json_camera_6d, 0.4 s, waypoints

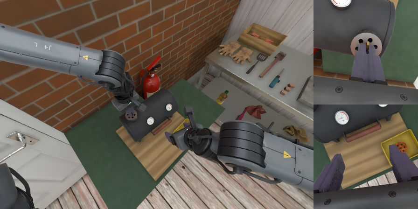R 82 106 527, -25 2 97, 89 -39 24, 77. L -122 35 602, 0 52 86, -74 58 -35, 3. Base. Camera 796, 0 -52 -85
{"right": {"position": [0.082, 0.106, 0.527], "rotation": [-0.380, -0.922, -0.079, 0.891, -0.388, 0.236], "gripper": 0.077}, "left": {"position": [-0.122, 0.035, 0.602], "rotation": [0.676, 0.630, -0.383, -0.737, 0.579, -0.348], "gripper": 0.003}, "base": [0.000, 0.000, 0.000]}

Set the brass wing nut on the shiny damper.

{"right": {"position": [0.082, 0.106, 0.527], "rotation": [-0.380, -0.922, -0.079, 0.891, -0.388, 0.237], "gripper": 0.077}, "left": {"position": [-0.123, 0.034, 0.601], "rotation": [0.143, 0.846, -0.513, -0.990, 0.124, -0.071], "gripper": 0.043}, "base": [0.000, 0.000, 0.000]}
